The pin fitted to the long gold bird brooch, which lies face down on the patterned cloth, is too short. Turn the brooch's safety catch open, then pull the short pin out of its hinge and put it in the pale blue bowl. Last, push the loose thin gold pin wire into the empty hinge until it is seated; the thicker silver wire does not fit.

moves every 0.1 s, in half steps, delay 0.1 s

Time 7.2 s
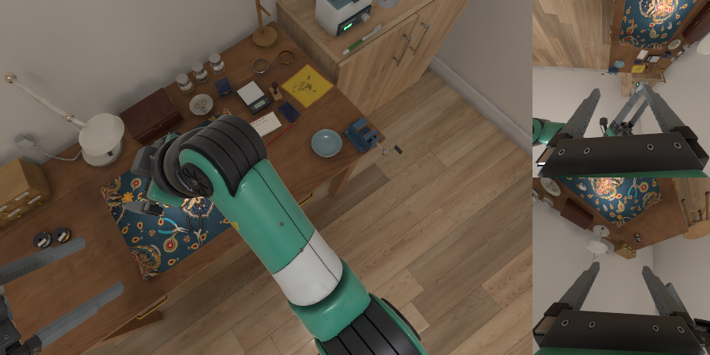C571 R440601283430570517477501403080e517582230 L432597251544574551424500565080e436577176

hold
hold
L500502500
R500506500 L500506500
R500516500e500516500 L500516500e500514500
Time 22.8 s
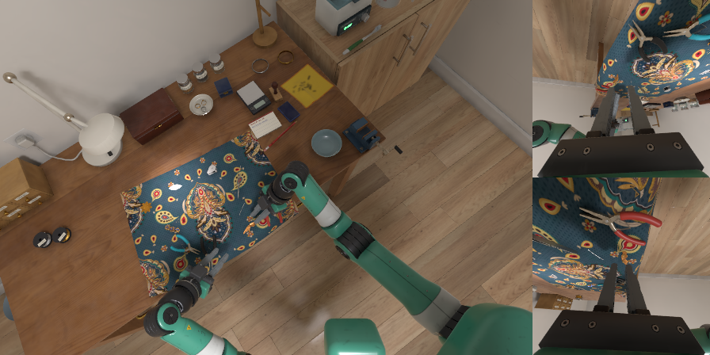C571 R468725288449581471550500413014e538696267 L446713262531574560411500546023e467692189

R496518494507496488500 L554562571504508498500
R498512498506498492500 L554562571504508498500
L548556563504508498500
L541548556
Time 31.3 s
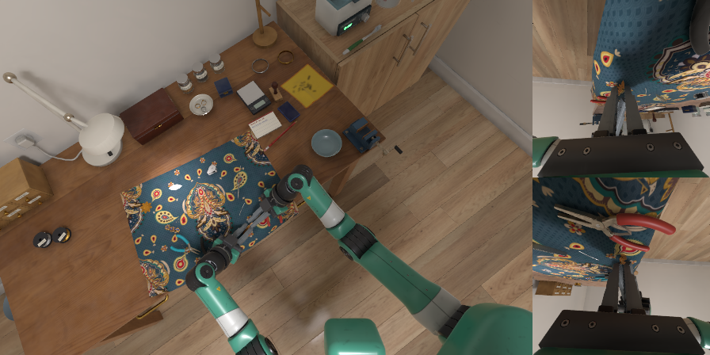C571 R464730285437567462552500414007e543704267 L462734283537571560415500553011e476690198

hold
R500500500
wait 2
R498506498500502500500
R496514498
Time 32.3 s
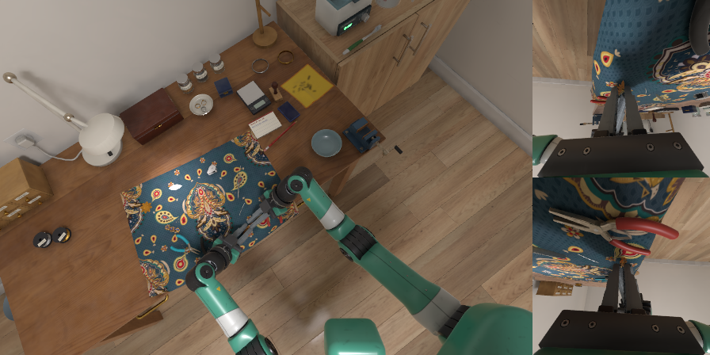C571 R464732285436567463551500414007e543705266 L462734283537571560415500553011e476690198

hold
hold
R498504496
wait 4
R500506494
hold
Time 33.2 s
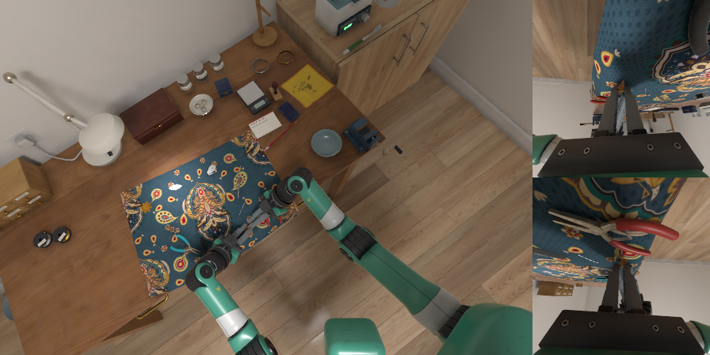C571 R464732285436567463550500414007e543705266 L462734283537571560415500553011e476690198

R500508492
hold
hold
hold
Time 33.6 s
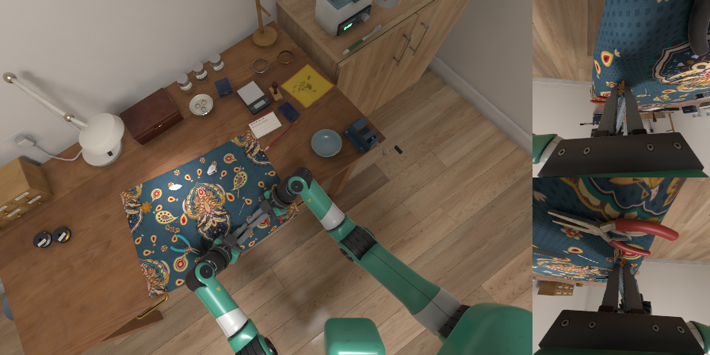C571 R464732285435567463550501413006e543706266 L462734283537571560415500553011e476690198

R498506494500500498494
hold
hold
R498506494
hold
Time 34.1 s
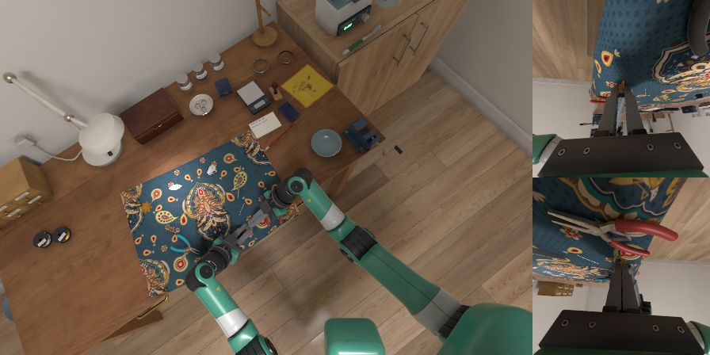C571 R464732284436567463550500413000e543706266 L462734283537571560415500552011e476690198

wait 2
R502506496
R506506498
R508506500
R510506501
R510506501
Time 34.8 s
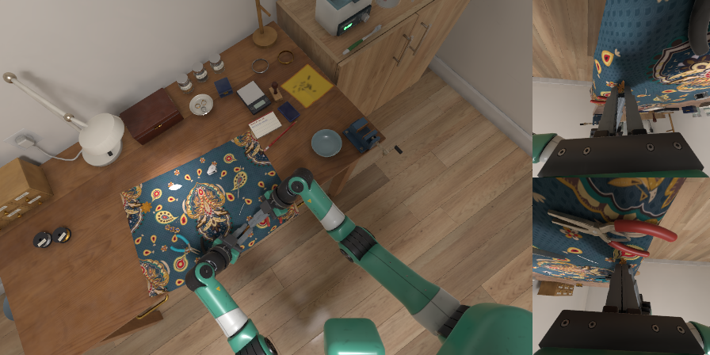C571 R464732284435567463550501413000e543706266 L462734283537571560415500553011e476690198

R510506501
L498500500500500500500
R508504502
R506504502500500498500
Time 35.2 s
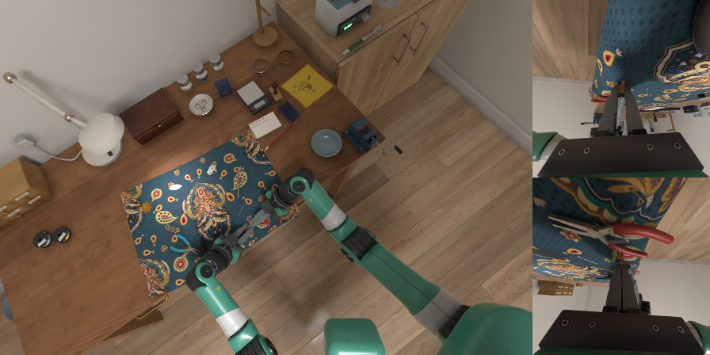C571 R465732285435567463550501413000e544707266 L463734283538571560415500553011e476690198

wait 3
R506504502
R508504502
R508504504
R510504503
hold
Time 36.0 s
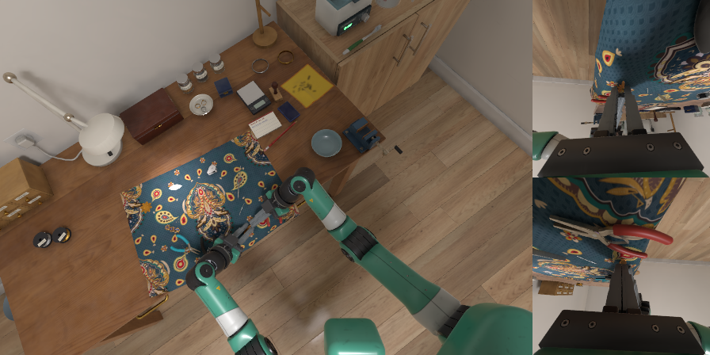C571 R465732285435566463550501413000e544707266 L463734283538570560416500554011e476689199

hold
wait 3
R508504504
R510504505
hold
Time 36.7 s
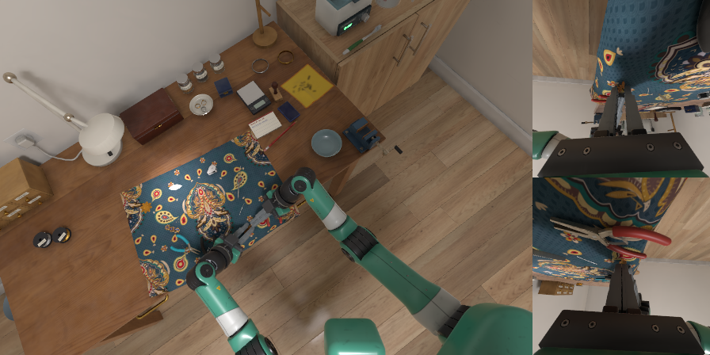C571 R465732285435566463550500413000e544707266 L463734283539570560416501554011e476689199

R510504505 L490502497
hold
hold
R510504505
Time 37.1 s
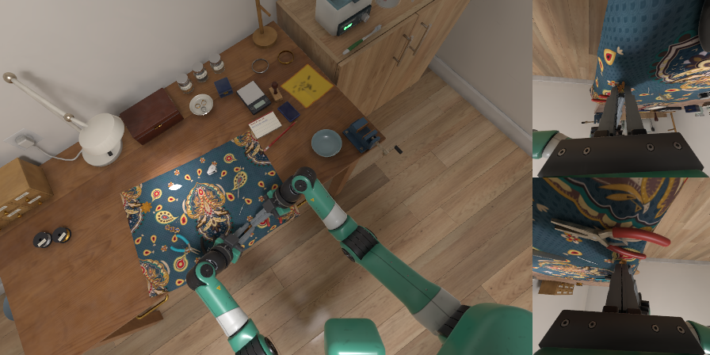C571 R466732285435566463550500413000e545707266 L464734283539570560416501554011e476689199

hold
R512502507
hold
R512502507
hold
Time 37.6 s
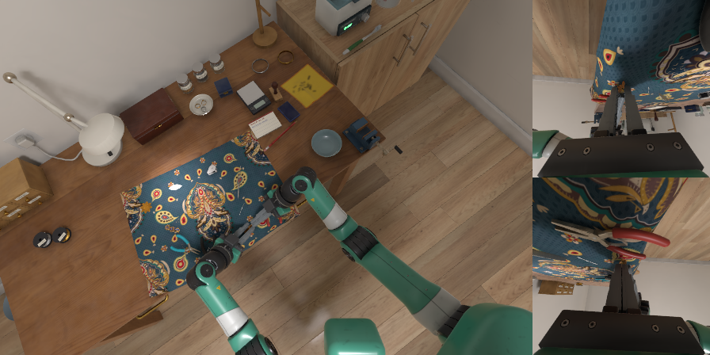C571 R466732285435566463550500413000e545708266 L464734283539570560416501554011e476689199

hold
R512502507
R515502509
hold
R515502509
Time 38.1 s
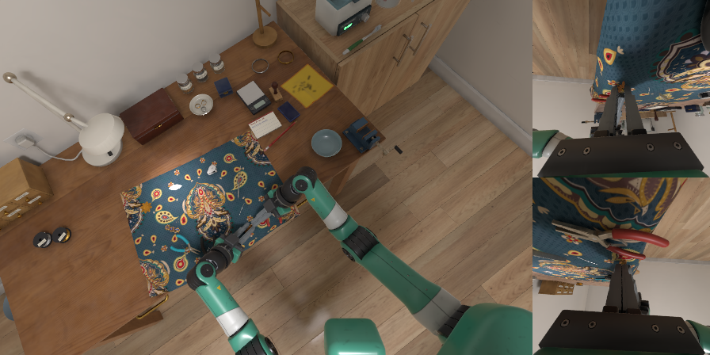C571 R466732285435566463550500413000e545708266 L464734283539570560416501554011e476689199

R515502509
hold
hold
R515502509
R517502511
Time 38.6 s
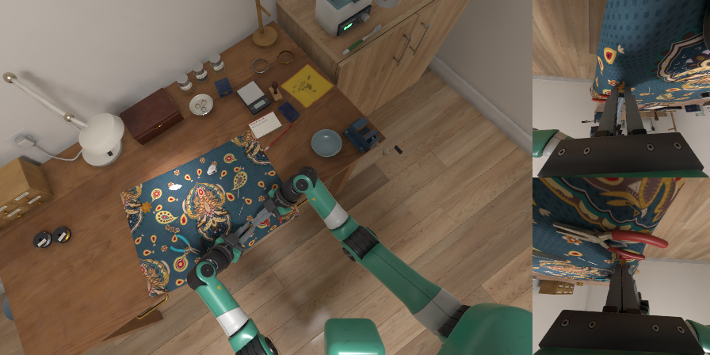C571 R467732285435566462550500413000e545708266 L464734284539570560416501554011e476689199

hold
R517500511
hold
hold
hold
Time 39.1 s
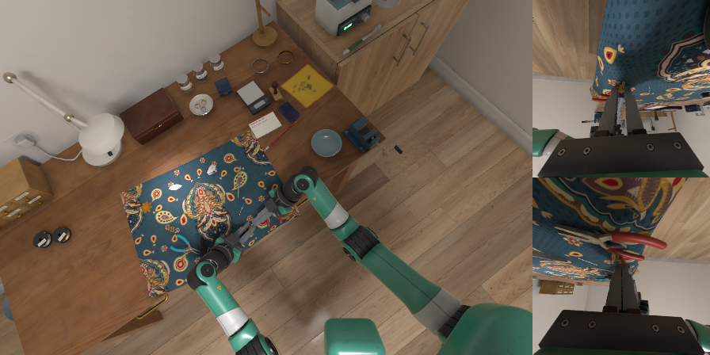C571 R467732286435566462550500413000e546708266 L464733284539569560416501554011e476689199

R515500511
R517500511
R519500513
hold
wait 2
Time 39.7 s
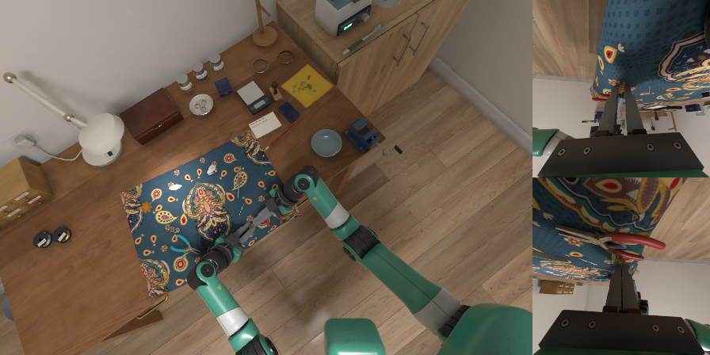C571 R468732286435566462550500414000e546708267 L464733284540569560416501554011e476689199

hold
hold
hold
hold
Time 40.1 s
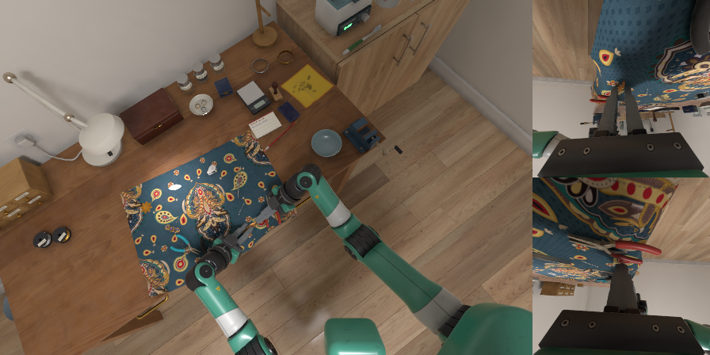C571 R470732287435567463550500413000e547708267 L462734283538571560415500553011e476689198

hold
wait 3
R490492497500500500510
R482484493500500500508
R475484489
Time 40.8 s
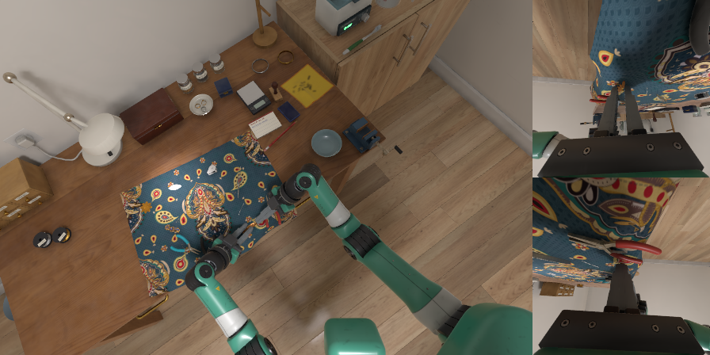C571 R469732287436567463550500413000e546708267 L462734283538571560415500553011e476689198

R475488487
R479496489
hold
R492500494
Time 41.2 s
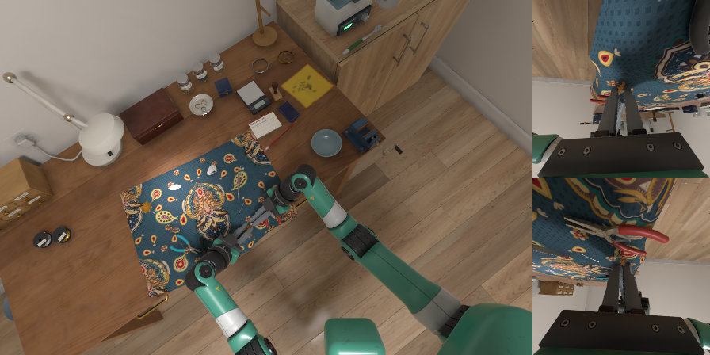C571 R466730286436567463550500413006e544705267 L462734283538571560415500553011e476689198

hold
hold
hold
R500500500
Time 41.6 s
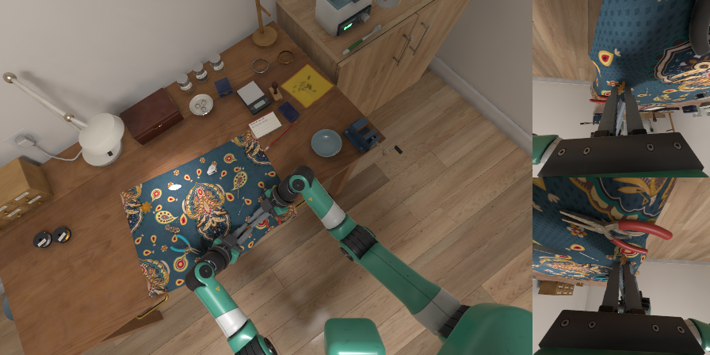C571 R465730285436567463550500413006e543705266 L462734283537571560415500553011e476689198

hold
hold
L500500500500500500510
L500500500500500500508
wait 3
L500500500500500500497
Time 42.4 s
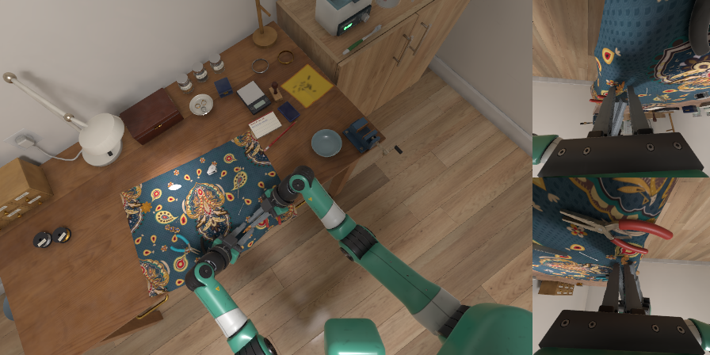C571 R465730285436567463550500413006e543705266 L462734283538571560415500553021e476689198

hold
hold
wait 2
R498502498500510500500 L500498494506500498503
R498502494500520500500 L497496488512500493500
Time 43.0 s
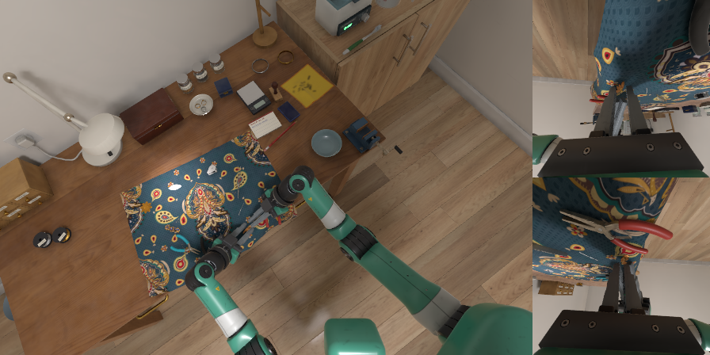C571 R465730285436567463550500413006e543705266 L462734283538571560415500553018e476689198

R498504492500522500500 L497498486514500491500
R500504492500520500500 L499498486514500491500
R498504496500514500500
R498502500500510500500 L500500494506500496500
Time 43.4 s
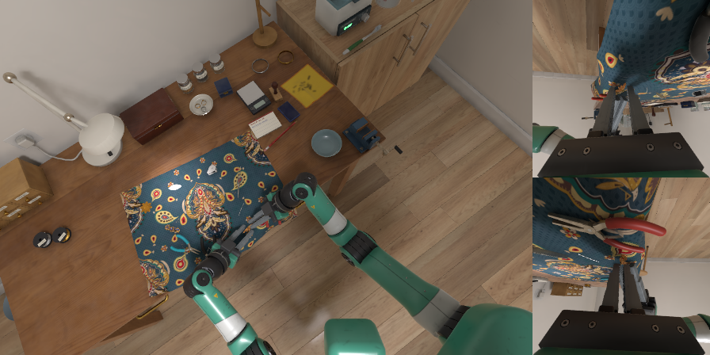C571 R464730284432567470540500408006e545710264 L462733281540565565415500553021e475695196

R498506498 L500498498504502498500
R498512498
R498514498 L500500500
hold
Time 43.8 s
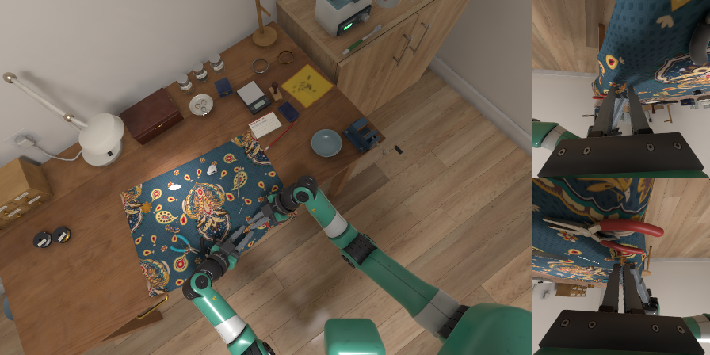C571 R464732284431567473537500407006e545713262 L462733280541563566415500553021e475697194

R500506500
hold
hold
hold
hold
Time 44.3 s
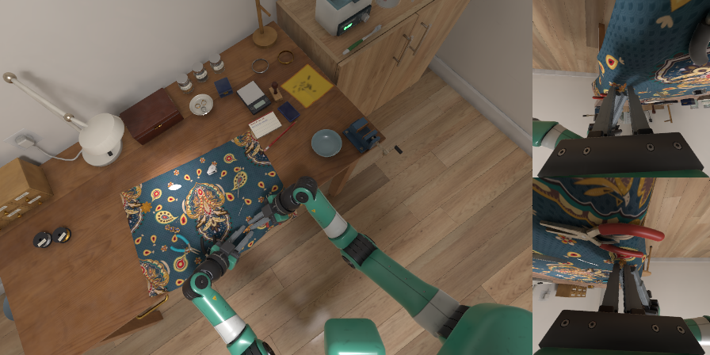C571 R464733284431567473537500407006e545713262 L462733280542563566416500554021e475697194

hold
hold
hold
hold
R500500500500500500494
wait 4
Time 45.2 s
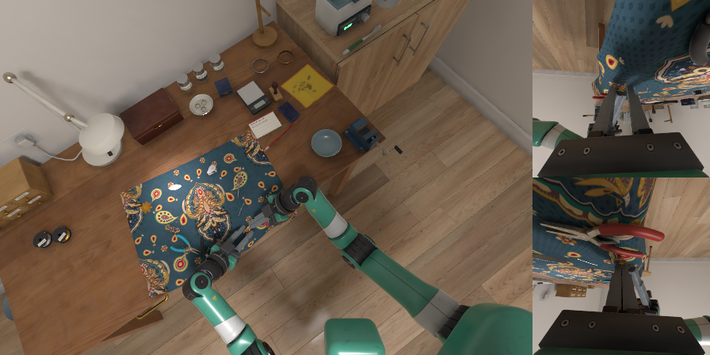C571 R464733284431567473537500407000e545713262 L462733280542563566416500554021e475697194

hold
R500500500500488500500
R500500500500478500500
R500500500500474500500 L502500502
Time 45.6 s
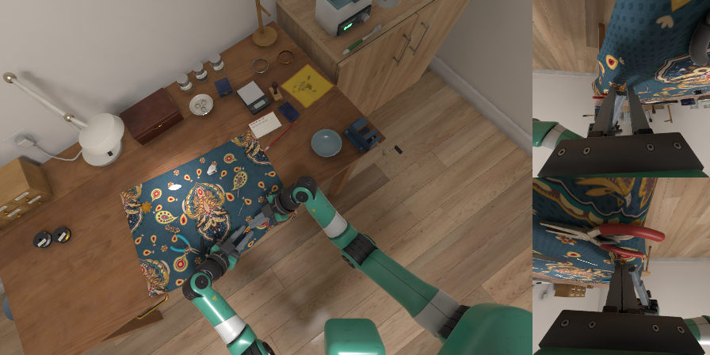C571 R464733284432567471540500408000e545713262 L462733280542563566416500554021e475697194

R502500500500478500500 L506502504
R502500498500484500500
R502500500500488500500 L506504502
R500500500
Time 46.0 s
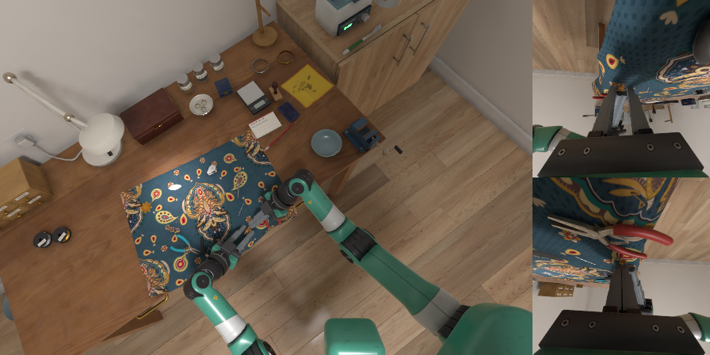C571 R464733284436567463550500413000e544707265 L462733281542563566416500554021e475697195

hold
hold
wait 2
L500500502
L502500504
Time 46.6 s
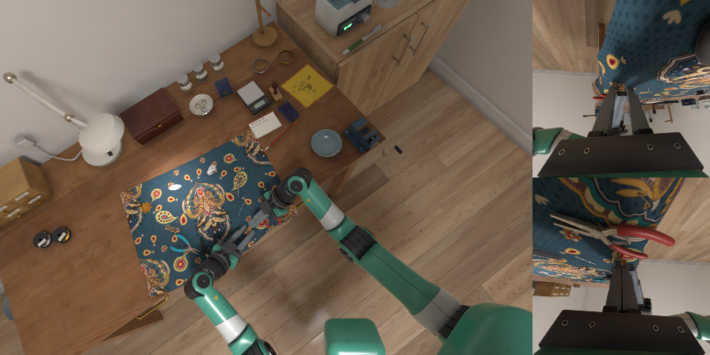C571 R464733284437567462552500415000e543705266 L463733281542563566416500554021e475697195

hold
hold
hold
hold
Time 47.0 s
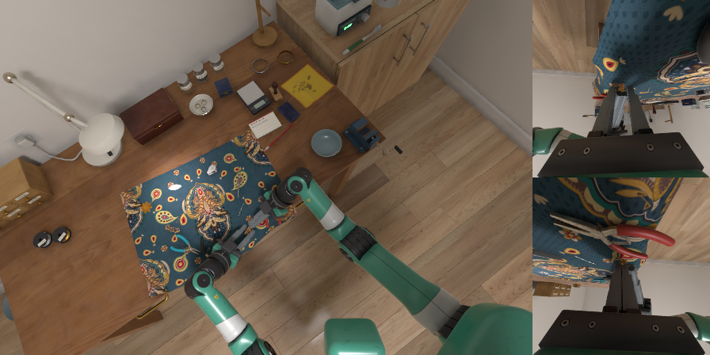C571 R464733284437567462552500415000e543705266 L463733281542563566416500554021e475697195

L500500500500500500497
hold
L500500500500500500497
hold
L498500500500498500497
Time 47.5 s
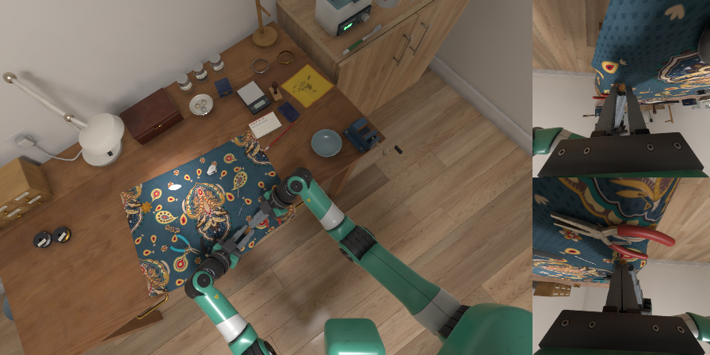C571 R464733284437567462552500414000e543705266 L463733281542563565416500554015e475697195

hold
hold
L498502500500500500497
hold
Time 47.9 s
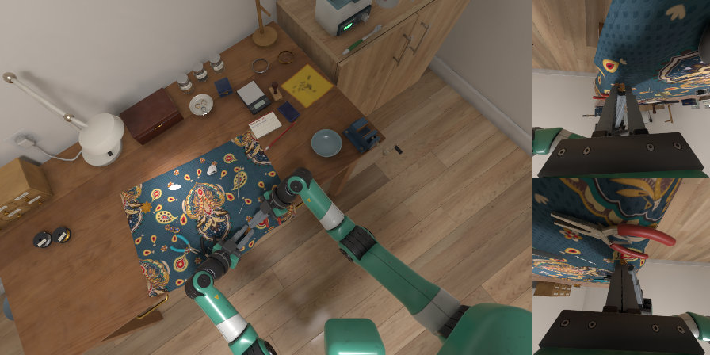C571 R464733284437567462552500414000e543705266 L463733281542563566415500553014e475697195

hold
hold
L498500502500498500497
L498500502500498500508
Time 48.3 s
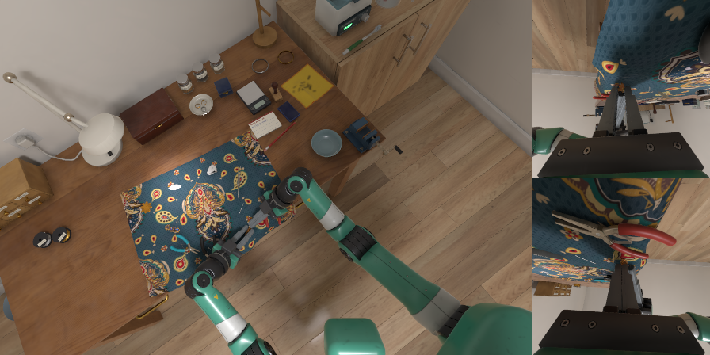C571 R464732284437567462552500414000e543705266 L463733281542563565416500554012e475697195

L496502502500498502497
hold
L498500502500498502494
hold
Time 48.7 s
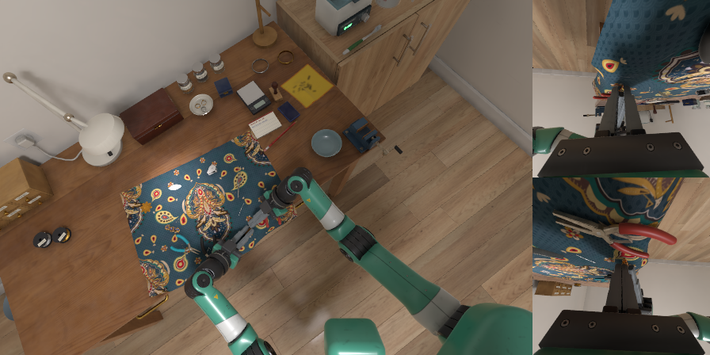C571 R464732284436567462551501414000e543705266 L463733281542563565416500554008e475697195

hold
hold
hold
hold
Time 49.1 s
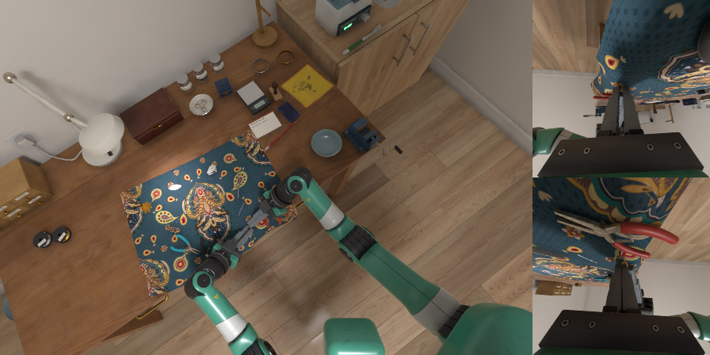C571 R463732284436567462551501414000e543705266 L463733281542563565416500554006e475697195

R510504497 L498502502500498500490
R516504501
R520504503
R524504505
R524504507 L494504500
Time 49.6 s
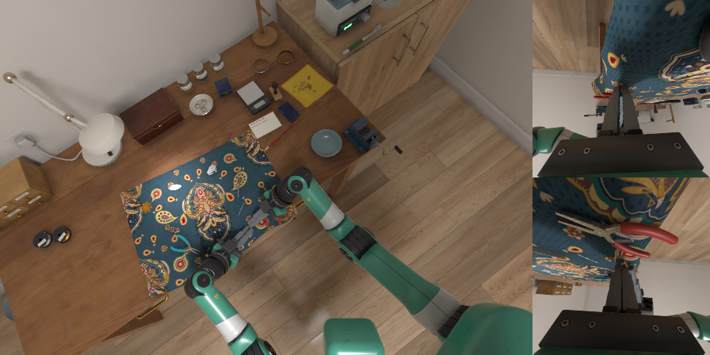C571 R464732285436567462551501414000e543706266 L463733281543563565416500555004e476697195

R524504507
R525504509
hold
R522504507
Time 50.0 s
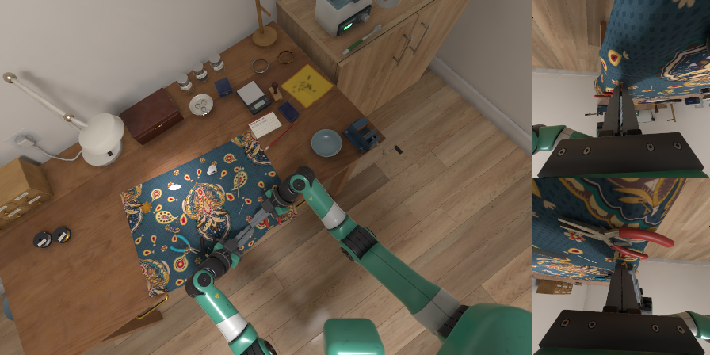C571 R465732285435566462551501414000e544706266 L464733282544562565417500555003e476697195

hold
hold
hold
R516502505 L488504497
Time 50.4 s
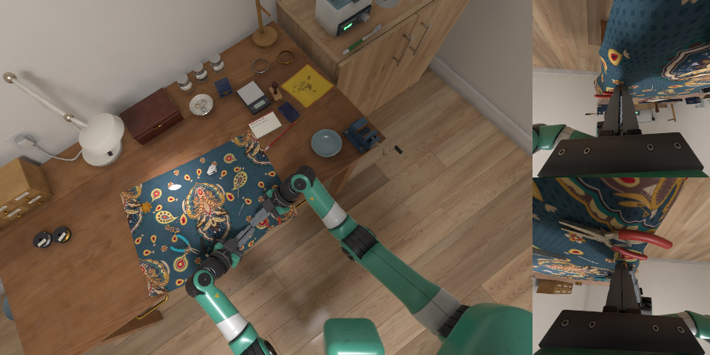C571 R465732285435566462551501414000e545707266 L465733282544562565417500556003e476697195

R512502503 L490504499
R508502504 L494502498
R504502502 L496502500
R502502500 L498502500
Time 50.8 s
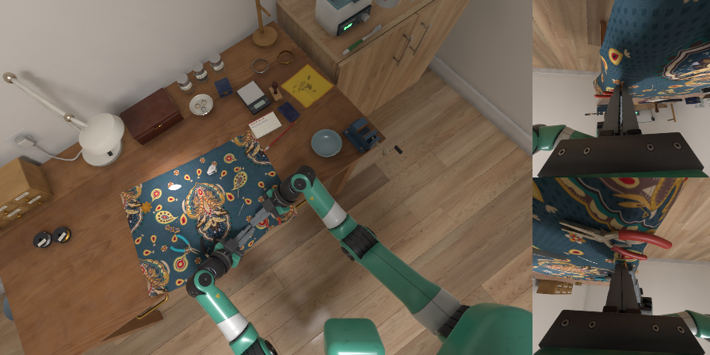C571 R466732285435566462551500414000e544706267 L465733282543562565417500555003e476697195

R500500500
R498500500
hold
R496496502
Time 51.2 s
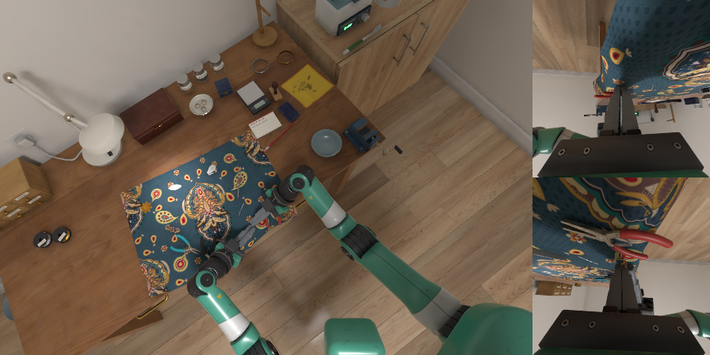C571 R465732285436567461552500414000e544705267 L465733282542563566416500554002e477699195

R496494506 L498502500
R501488510 L498502500
R503480512
R503474514
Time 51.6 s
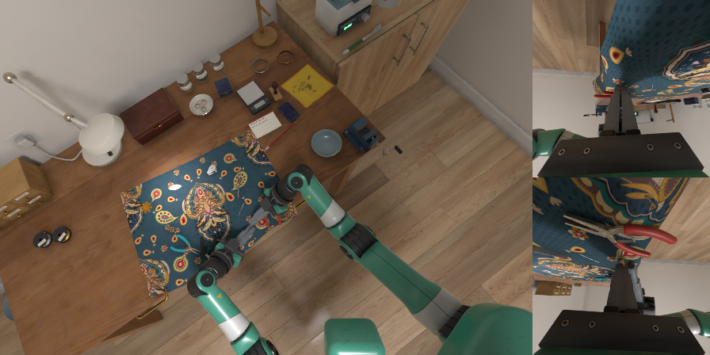C571 R464731286437567461552500415000e543703267 L465733282542563566416500554001e477699195

R502476508
R502482506
R502488502
R500492502
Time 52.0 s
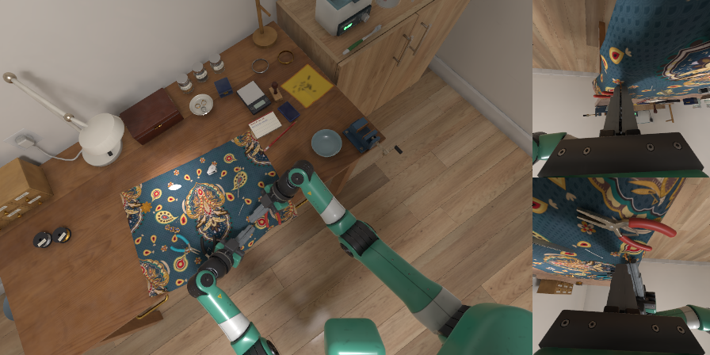C571 R465727288437567462552500415000e543701269 L465733282542563566416500554001e477699195

hold
hold
hold
R504494502500500500510 L492496494504502508500
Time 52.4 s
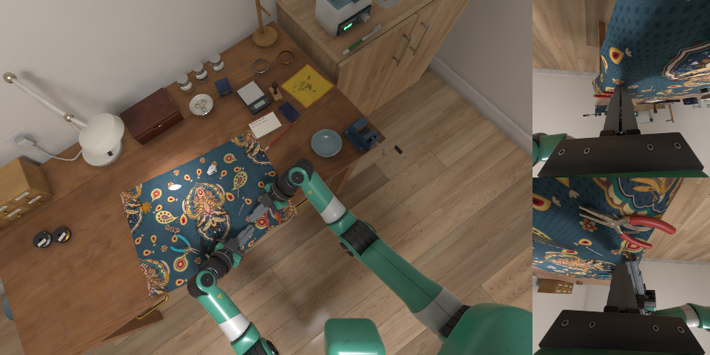C571 R465726288437567462552500415000e543700269 L465733282542563566415500553001e477699195

R510486505500500500509 L481490489509504517500
R512484507 L465488482514514525500
R510486505 L452490475516524529500
L444494473516530529500
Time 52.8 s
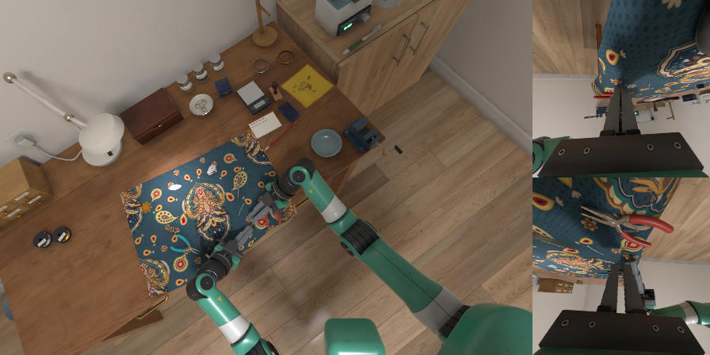C571 R466725288437567462552500415008e543700270 L463732281539563567417492555001e477701194

L442496471518532529500
L457502479516526525500
L475508487513516519500
L490510495509508512500
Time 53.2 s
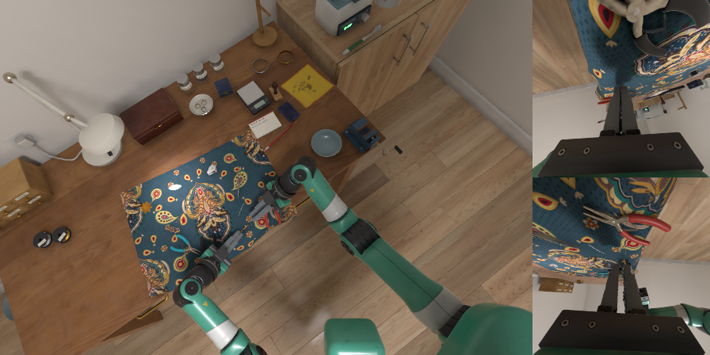C571 R467724289437567462552500415008e543699270 L454731277540563567429475566001e471694192

L498510500
hold
hold
hold
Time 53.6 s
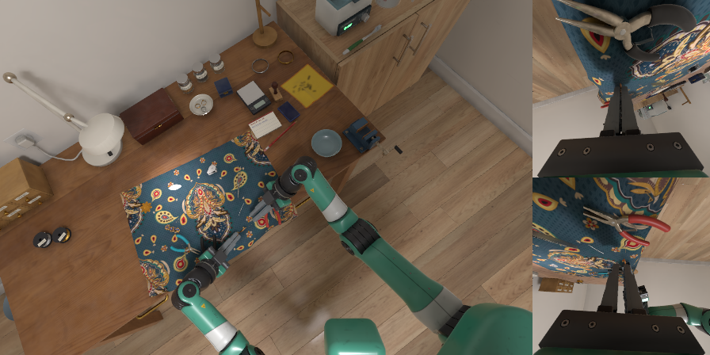C571 R467724289437567462552500415008e543699270 L453732276539562568433469567001e471694192

hold
L500500500500500500513
hold
hold
hold
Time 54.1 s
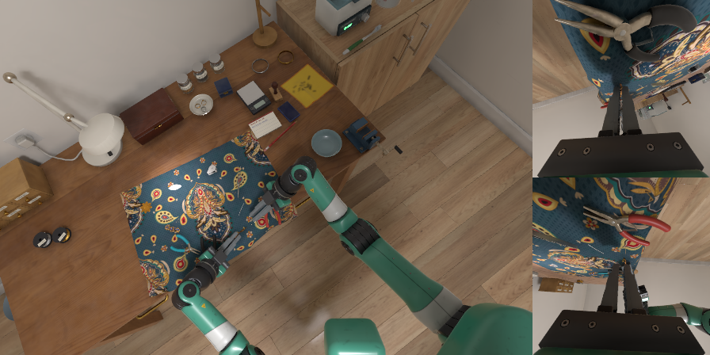C571 R467724289437567462552500415008e543699270 L453732276539562568433469567010e471695192

hold
R500500500
hold
hold
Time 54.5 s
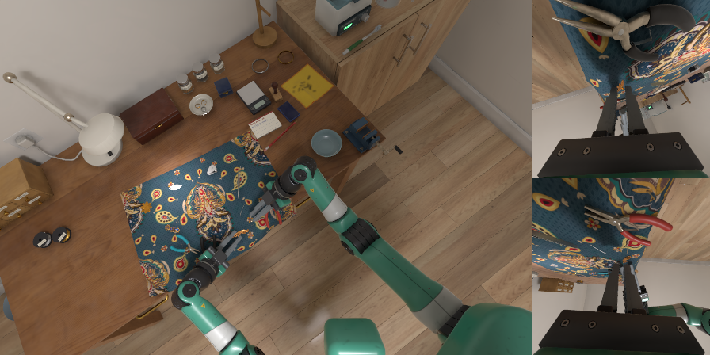C571 R467724289437567462552500415008e543699270 L453732276539562568433469567014e471694192

hold
L498492498494500496500
L496484498489496491500
L494478498483484489500
L494478500481470487500
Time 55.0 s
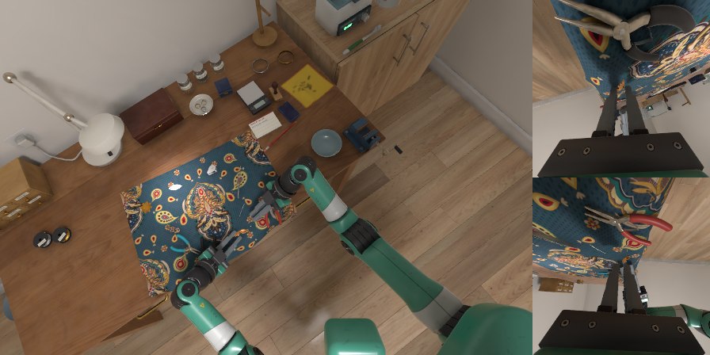C571 R467724289437567462552500415008e543699270 L453732276540563567432472568014e470691192

L494484500479460487500
L496488500479456485500
L494490500481462485500
L494492502483472483500
